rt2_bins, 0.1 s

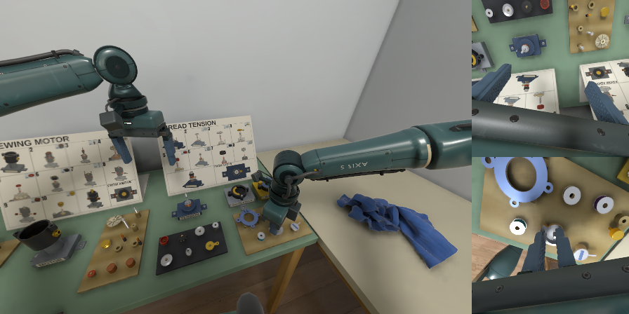R 391 -89 28, 0 -1 -100, 84 -54 0, 17. L 439 252 212, 0 0 -100, 0 100 0, 110. Base. Camera 118 6 439, 84 6 -55, 7 -100 0

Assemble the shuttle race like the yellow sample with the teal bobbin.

0 128 128 134 128 128 132 230 128 128 128 128 128 128 0 128 128 128
